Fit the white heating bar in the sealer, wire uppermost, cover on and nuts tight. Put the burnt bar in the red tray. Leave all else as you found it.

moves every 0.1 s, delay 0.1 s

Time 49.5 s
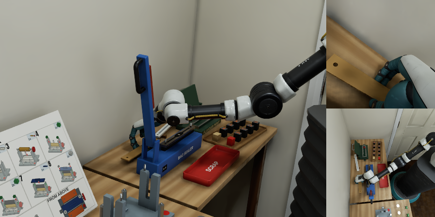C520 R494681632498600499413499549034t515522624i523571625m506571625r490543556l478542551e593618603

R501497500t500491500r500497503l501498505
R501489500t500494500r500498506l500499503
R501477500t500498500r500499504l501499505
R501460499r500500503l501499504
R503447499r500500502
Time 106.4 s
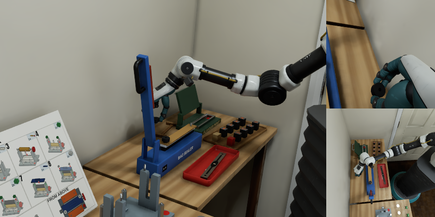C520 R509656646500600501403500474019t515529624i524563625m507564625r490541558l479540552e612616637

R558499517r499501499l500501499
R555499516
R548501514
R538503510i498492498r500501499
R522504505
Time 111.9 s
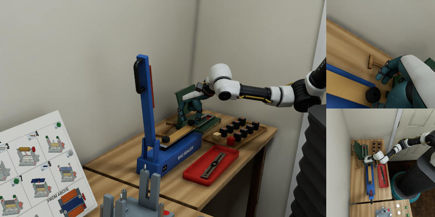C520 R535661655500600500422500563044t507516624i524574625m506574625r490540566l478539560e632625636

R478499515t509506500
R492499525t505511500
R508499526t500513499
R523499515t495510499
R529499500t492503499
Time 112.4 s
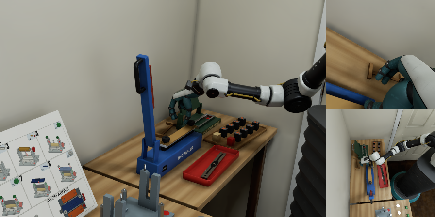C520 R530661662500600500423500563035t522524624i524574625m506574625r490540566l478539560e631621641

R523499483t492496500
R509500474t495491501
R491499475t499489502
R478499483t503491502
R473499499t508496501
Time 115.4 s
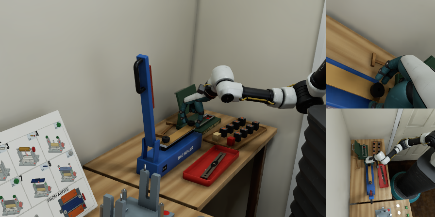C520 R538661654500600500422500563040t515519624i524574625m506574625r490540566l478539560e638624639

R471498495500489500500
R467499502501486500500
R474499511501485500500
R488499520501484500500
R503498523500484500500t497505499
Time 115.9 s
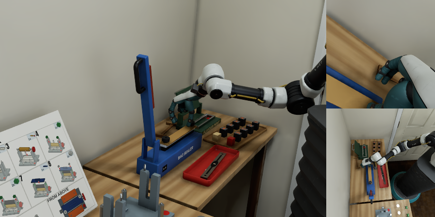C520 R527661656500600500412500547043t518517625i524574625m506574625r490540566l478539560e628622638

R518499517500485500500t495503499
R527499504500485500500t495500500
R525498487500484501500t498499500
R516497475500484501500t500498500
R501498470500485500500
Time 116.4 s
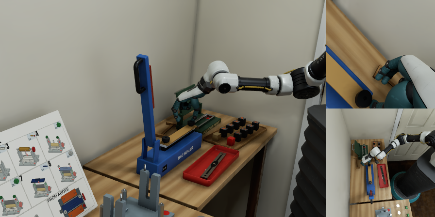C520 R535661658500600500403500522038t513521624i524574625m506574625r490540566l478539560e640614651

R487499471499485499500t503498501
R476498482499485500500t504501501
R473498495499485500500t506506500
R478499510500485500500t503510500
R488499520501484500500t498513499
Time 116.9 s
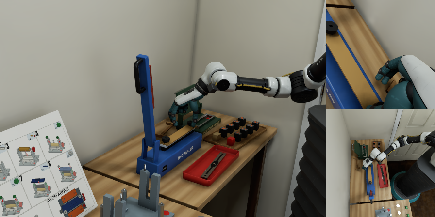C520 R528661650500600499400500497046t520513625i524574625m506574625r490540566l478539560e631617646

R506499523501484500500t494508499
R520499517500484501500t494502499
R532498504500485501500t496498500
R535498493500484500500t498495501
R525498490500476499500t500494501
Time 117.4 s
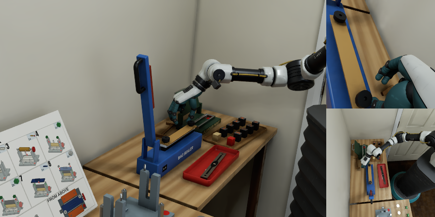C520 R534662656500600500404500472035t514524624i524574625m506574625r490540566l478539560e638604659

R510498494500468499500
R500498499500462500500t501498500
R497498499499458500500
R498498498499466500500
R499498497499481500500
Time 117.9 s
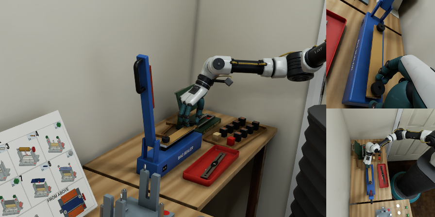C520 R538661655500600500435500424040t515519624i524574625m506574625r490540566l478539560e628604657

R502498498500494500500
hold
hold
hold
Rt500501500i500499500m500499500
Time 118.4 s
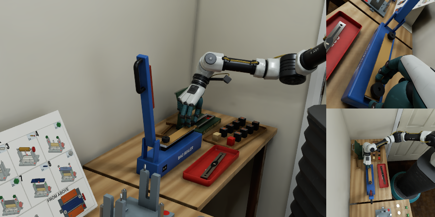C520 R538661654500600500443500418040t515519624i524574625m506574625r490540566l478539560e626604656

Rt500512500i500488500m500489500
R501499498501501500500m500489500
R501499498501502500500t500511500i500489500m500489500
Rt501508498i499497499m500498499r500500499l500500499
R501498499500502500500t503523491i498490496m500492495r500500497l501500497
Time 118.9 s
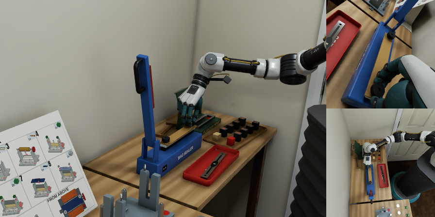C520 R538661654500600501441501419021t514528625i524565626m506564626r490540566l478539560e627604656

Rt505537482i497483492m499485491
R501498499500504500500t506536482i498481492m499484492r500500497l501501497
R501497498500508500500t506534485i497480493m499483493r500500497l501501497
R501497499500518500500t507537482i497478492m499481492
R501498499500529500500r500500497l500500498
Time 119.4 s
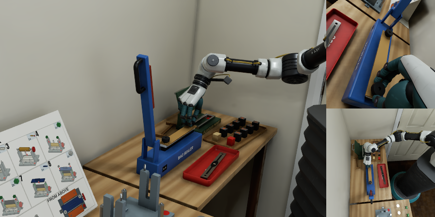C520 R538662654501600500432501427017t512531624i524564625m506564624r490540561l479540555e630603658

R501498499501535500500t509537481l500500498
R501498499501537501500t509536483i496480493m500483492r500501497l500500498
R500498499500537501500t510534484i496481493l500501498
R500498499500537501500t510533485i496482493m500484492
R500498499500536500500t511531486i497483493m499484493r499501499l500501499
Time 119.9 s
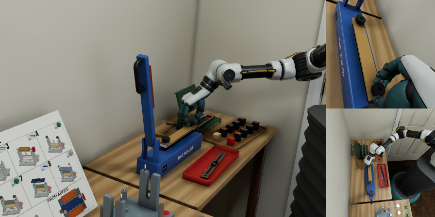C520 R539662654500600500403500477017t510531623i524563625m507564625r490541557l479541552e641603660

R500498499500537500500t511530487i497484494m499485493l500501499
R500498499500538500500t512529488i497485495m499485494r500501499
R500498499500537500500t513529488r500502499
R500498500501537499500
R500498500501537499500t513527489i496487495
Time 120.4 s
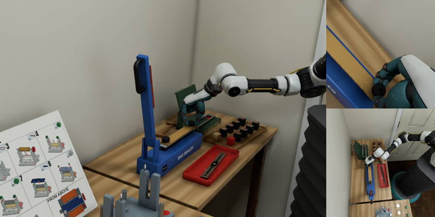C520 R538662653500600499407500536017t510532623i525562625m506565625r490543556l478542551e642617648

R500498500501538500500
R500498501501537500500t514526489i496488495
R501498501501537499500
R501498501501537499500t516527489
R502498501501538499500t517528489m499484493
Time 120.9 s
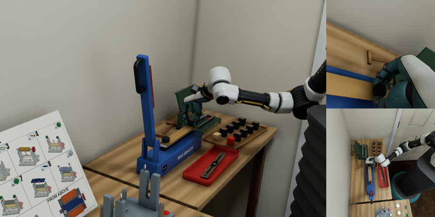C520 R538662653500600499449500586017t509531623i525560624m507566625r490543556l478542551e632629629

R502498501501535499500
R503498501501524499500t518529488m499482492
R505498502501512499500t511529488i497488496m499478491
Rt499517493i498489496m499476489
Rt492512495m499483493
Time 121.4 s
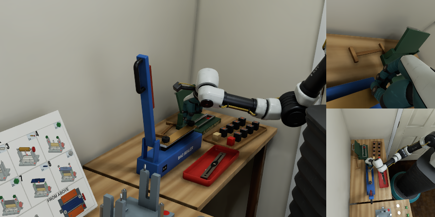C520 R537661654500600500474500597000t528551617i523557624m508562625r490543556l478542551e623630621

Rt490507498i499490497m497486495
Rt491503499i499493498m496489496
Rt491489504i499502500m498497498r500498503l501499503
Rt489474506i501512501m499507499r500499505l501498507
Rt488468507i501515501m500510500r500498506l500498505
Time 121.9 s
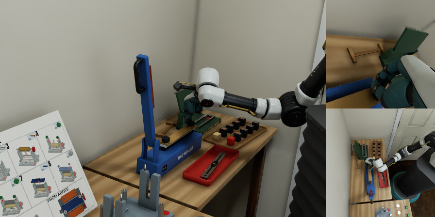C520 R537660654499600501475499597002t528548618i524564625m506566625r490541560l479540556e623630621

R506500498499499499500t486464507i500514501m500510500
R506504499t484464505i500506500m500506500r500500502l500500502
Rt488481501m500502500r500500502
Rt498500500r500500502
R499499500500499500500t502508500m500499500r500500502l501500501
